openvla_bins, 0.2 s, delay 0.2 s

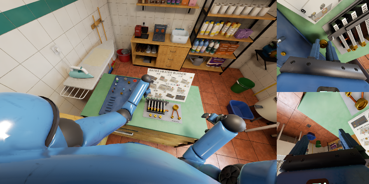R 481 195 608, 30 26 92, -70 -59 40, 94. L 59 31 875, -1 57 82, 54 70 -47, 23. Base. Camera 1718, 0 -57 -82

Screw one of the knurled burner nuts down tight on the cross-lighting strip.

128 128 128 128 128 128 255 132 130 127 129 124 123 0 128 128 128
